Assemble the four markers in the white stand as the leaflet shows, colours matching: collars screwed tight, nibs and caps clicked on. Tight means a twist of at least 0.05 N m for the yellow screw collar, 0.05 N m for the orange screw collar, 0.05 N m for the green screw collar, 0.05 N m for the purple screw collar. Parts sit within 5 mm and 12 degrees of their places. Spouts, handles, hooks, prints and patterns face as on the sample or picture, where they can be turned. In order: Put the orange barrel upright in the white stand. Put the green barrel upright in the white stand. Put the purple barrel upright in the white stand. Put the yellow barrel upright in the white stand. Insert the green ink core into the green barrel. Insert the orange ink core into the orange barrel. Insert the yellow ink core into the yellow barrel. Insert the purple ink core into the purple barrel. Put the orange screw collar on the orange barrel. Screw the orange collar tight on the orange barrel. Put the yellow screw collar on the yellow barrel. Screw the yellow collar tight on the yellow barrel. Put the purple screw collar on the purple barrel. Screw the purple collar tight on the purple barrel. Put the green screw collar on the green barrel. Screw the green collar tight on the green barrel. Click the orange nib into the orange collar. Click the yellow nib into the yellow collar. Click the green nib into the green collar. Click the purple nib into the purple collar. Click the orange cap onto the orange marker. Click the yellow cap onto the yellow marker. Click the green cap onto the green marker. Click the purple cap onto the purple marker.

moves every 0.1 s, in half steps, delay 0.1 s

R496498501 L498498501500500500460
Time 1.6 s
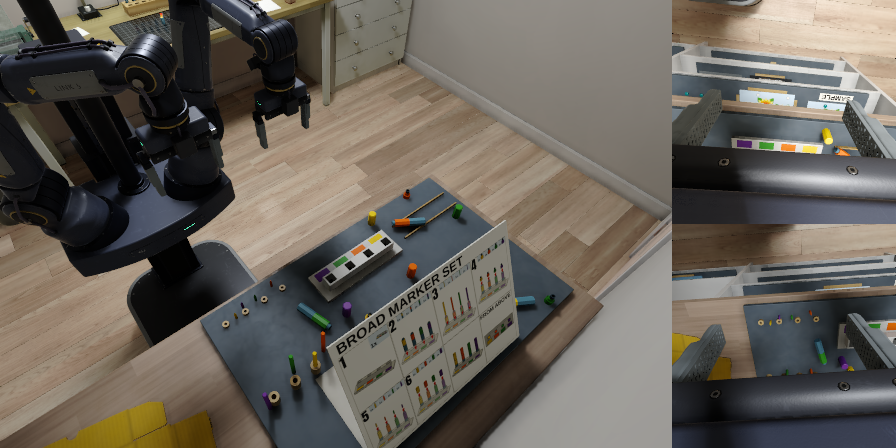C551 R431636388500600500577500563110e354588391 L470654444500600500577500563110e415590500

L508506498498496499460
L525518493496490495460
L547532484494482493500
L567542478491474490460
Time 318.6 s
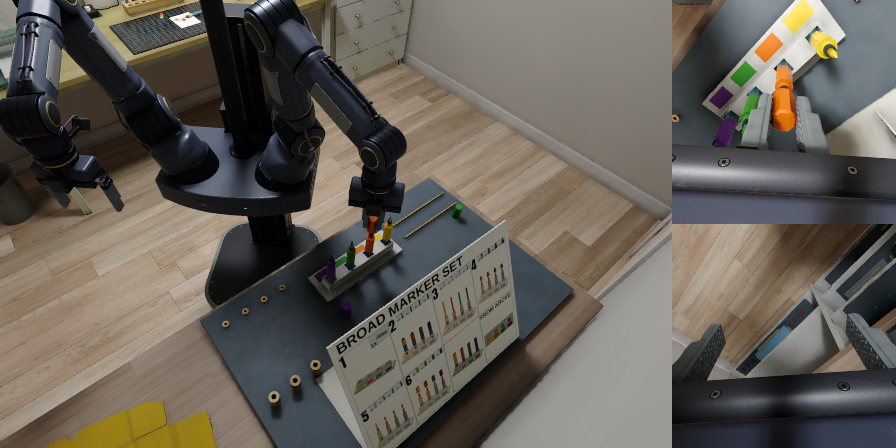C551 R369663394500600500600500491110e352587468 L522679394500600500598500481020e471586443

L501508502
L501510502
L499510502
L499510502
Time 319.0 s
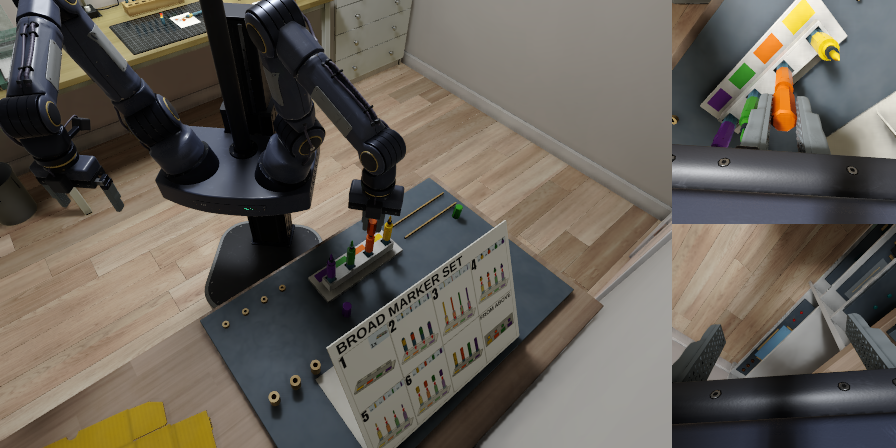C551 R369663394500600500600500491110e352587468 L522681393500600500598500481020e472587442

L501508502
L501508502
L501506502
L501506502
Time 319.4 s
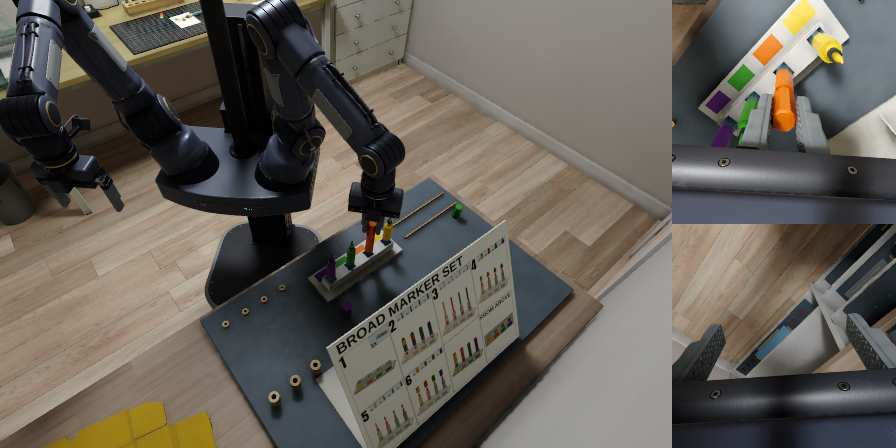C551 R369663394500600500600500491110e352587468 L522683394500600500598500481020e472587441

L501506502
L499508502
L499510502
L499510502
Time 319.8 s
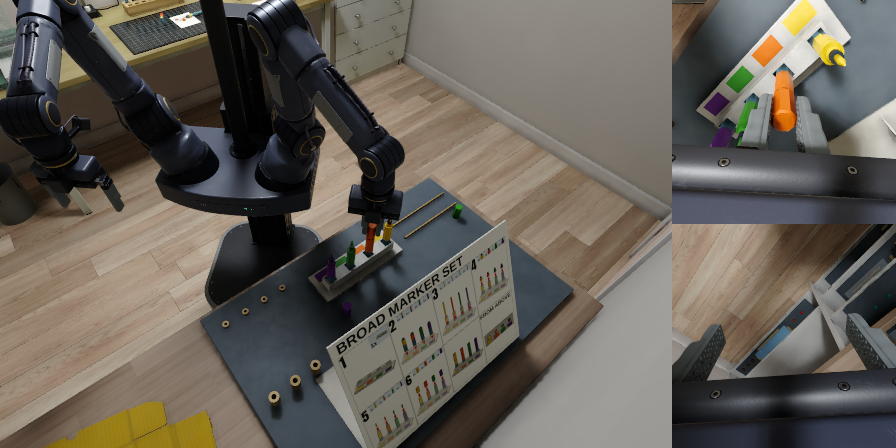C551 R369663394500600500600500491110e352587468 L522684393501600500598500481020e473587440

L501510502
L501514502
L501518502
L499522502
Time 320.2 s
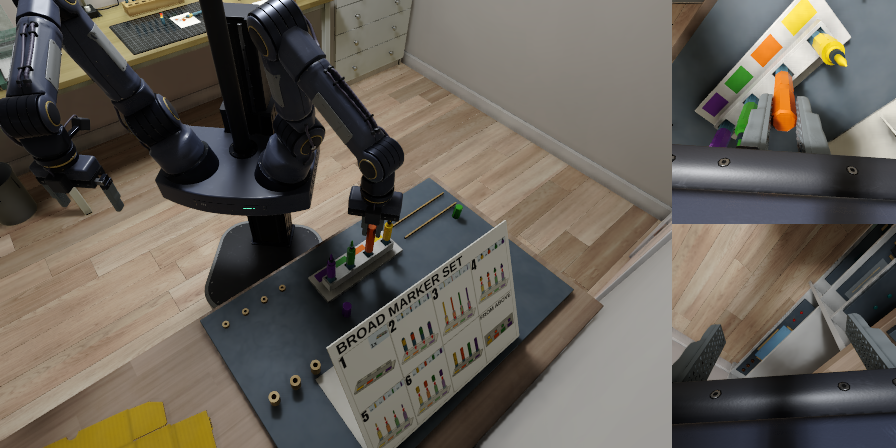C551 R369663394500600500600500491110e352587468 L522685393501600500598499481020e473587440

L499526504
L502500499500500500500
L501500502
hold
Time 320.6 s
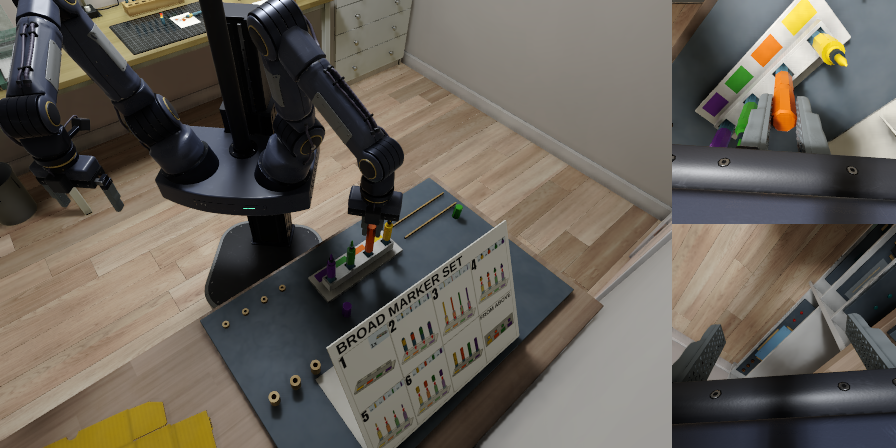C551 R369663394500600500600500491110e352587468 L522685393501600501598499481020e473587440

hold
hold
hold
L501498502
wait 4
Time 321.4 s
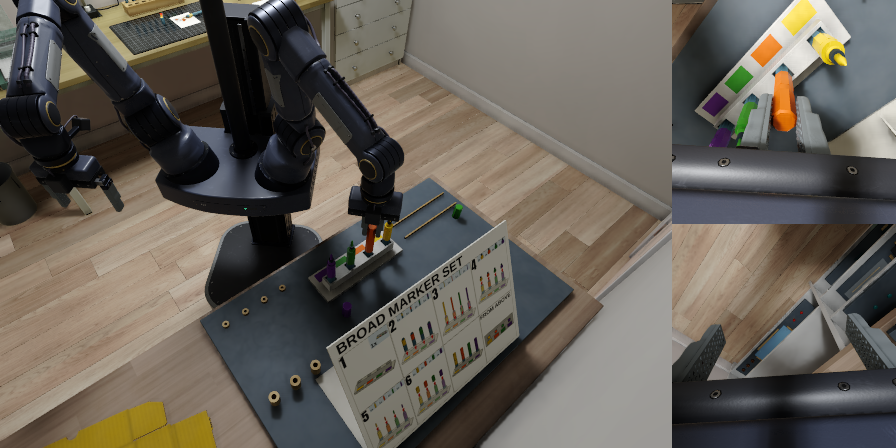C551 R369663394500600500600500491110e352587468 L522685393501600500598499481020e473587440

L501500502500500500511
hold
hold
hold
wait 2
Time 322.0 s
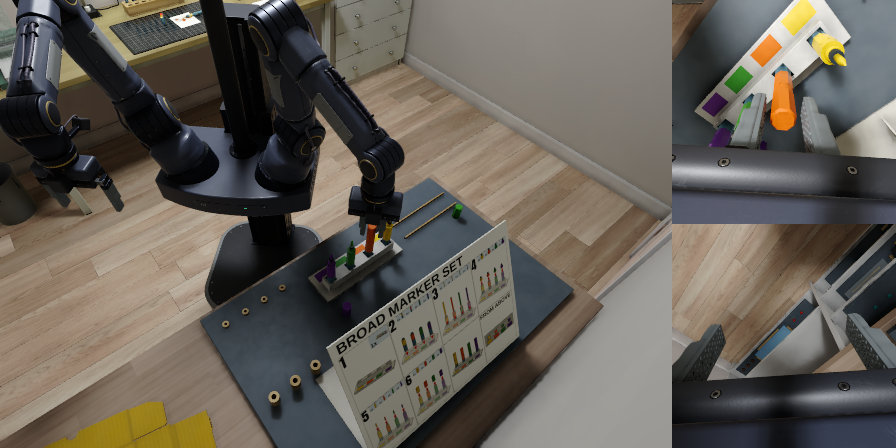C551 R369663394500600500600500491110e352587468 L523685393501600500598499481031e473587440

L499490502
L499472502499500502500
L499454511499498502500
L500438523500496500500
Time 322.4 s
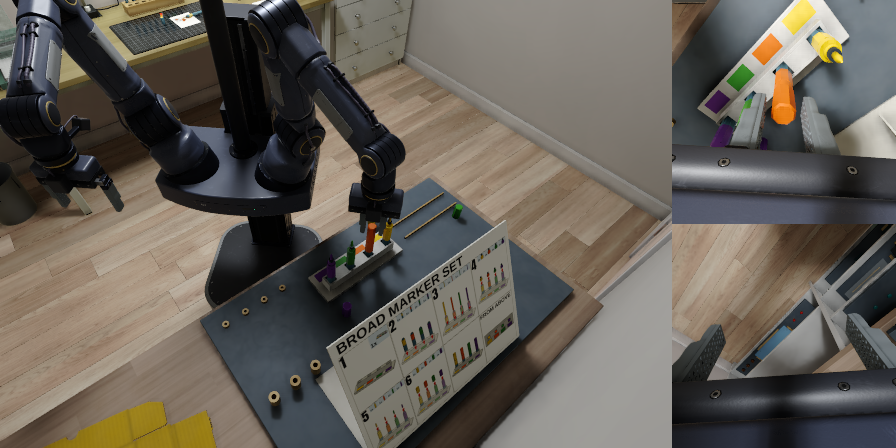C551 R369663394500600500600500491110e352587468 L523680394500600500598500482031e473586443

L504452543500492500500
L509488568500486500500e473496529
L511526588500482500500
L511542595500480500500
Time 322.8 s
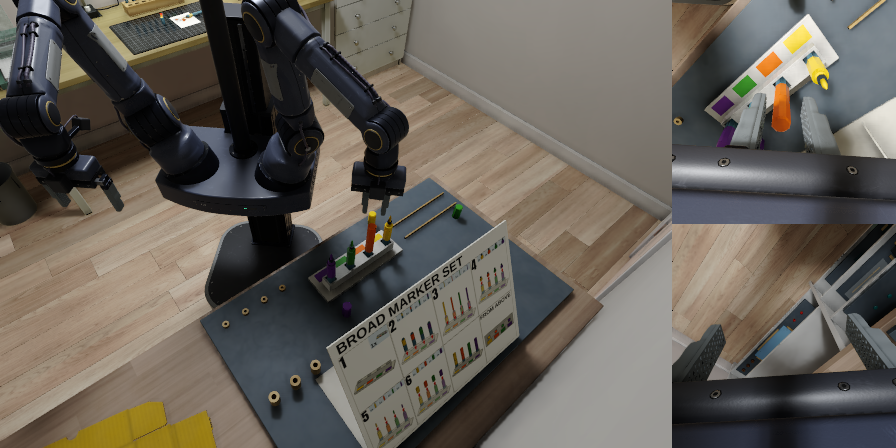C551 R369663394500600500600500491110e352587468 L524676406500600500600500491031e468585450

L511550588500482500500
L510562578502484499500
L507572560502488499500
L506576542500492500500
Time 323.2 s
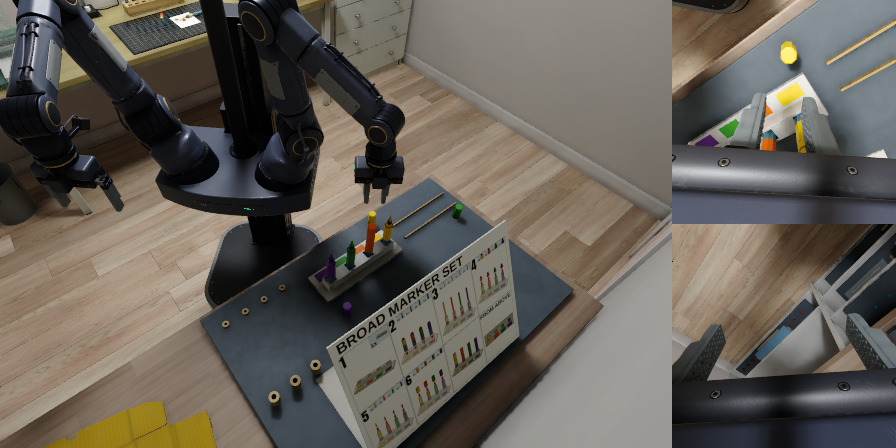C551 R369663394500600500600500491110e352587468 L526687421500600500600500501031e468585451

L503570526500496500500
L502554514
L500534506
L501514502
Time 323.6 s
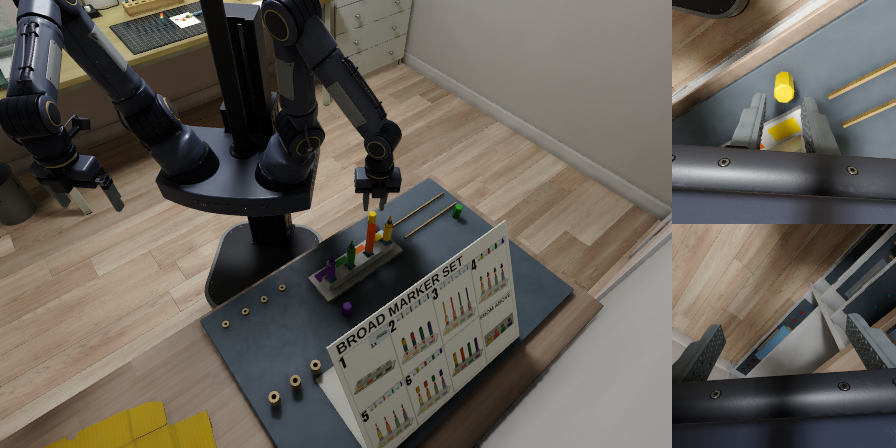C551 R370663394500600500600500491110e352587468 L527701426500600500600500504031e480584450

hold
L500498500500498500500
hold
hold
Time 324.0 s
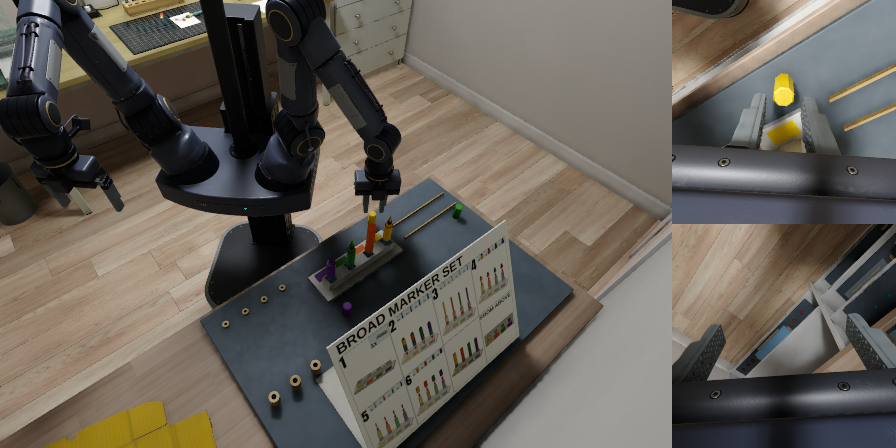C551 R369663394500600500600500491110e352587468 L527701425500600500600500505031e481585450

L499514502
L499528504
L499540504
L501540502
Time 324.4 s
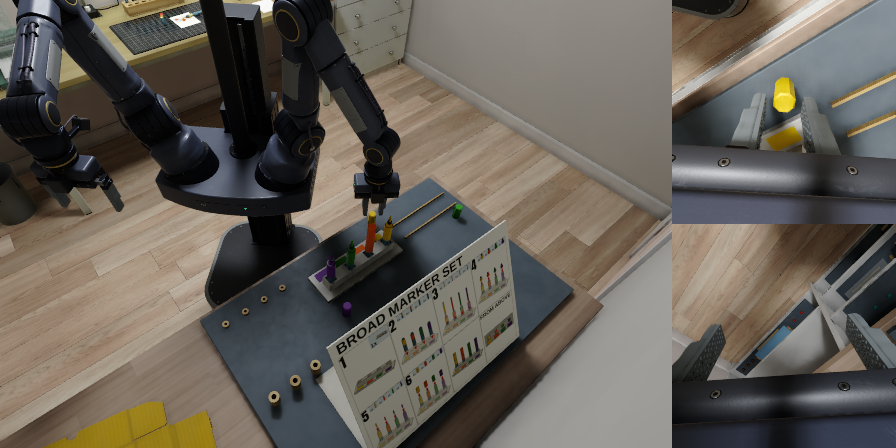C551 R369663394500600500600500491110e352587468 L527707426500600500600500505031e487585450

L501532502
L501522502
L498512501
hold
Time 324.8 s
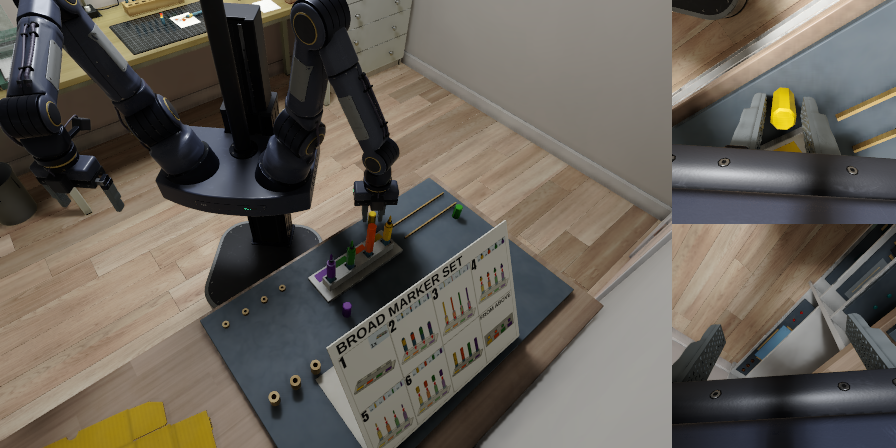C551 R369663394500600500600500491110e352587468 L527712426500600500600500505031e493586448

hold
L501498502500500500469
hold
hold
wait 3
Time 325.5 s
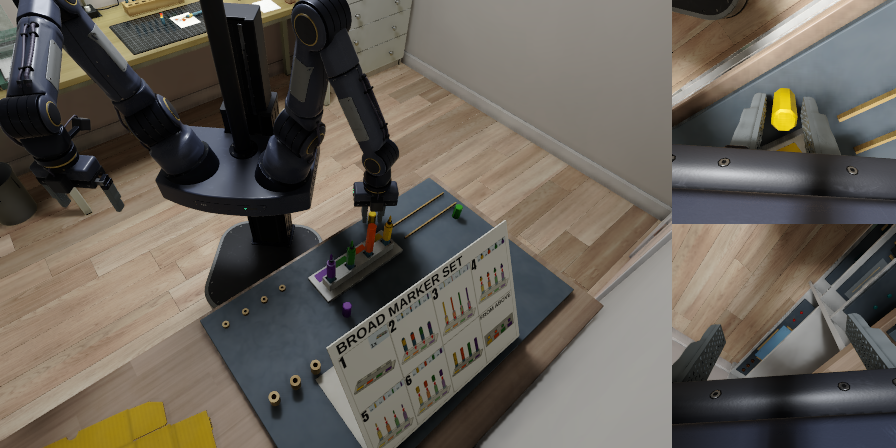C551 R369663394500600500600500491110e352587468 L527712425500600500600500505031e493586448

hold
hold
hold
hold
L499476502
